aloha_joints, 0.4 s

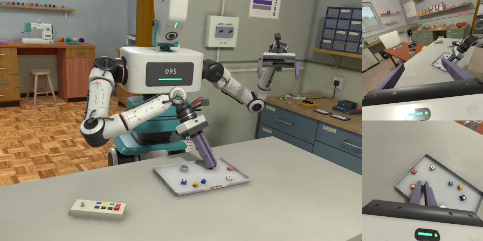R joints 56 19 -64 118 38 -90 45, 472 35 27, 50 34 -79, 56 -83 0, 11. L joints -4 55 68 126 -67 88 -15, 358 361 308, 76 -58 -30, -62 -78 -6, 128. Torso joints 344. Base. Camera 1401 -536 518, -86 41 -30, 41 91 7
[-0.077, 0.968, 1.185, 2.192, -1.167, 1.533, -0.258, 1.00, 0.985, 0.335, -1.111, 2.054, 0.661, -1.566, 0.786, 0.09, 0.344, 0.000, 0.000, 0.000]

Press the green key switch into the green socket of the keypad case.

[-0.077, 0.969, 1.184, 2.193, -1.167, 1.532, -0.257, 1.00, 1.031, 0.341, -1.057, 2.065, 0.737, -1.605, 0.757, 0.00, 0.344, 0.000, 0.000, 0.000]
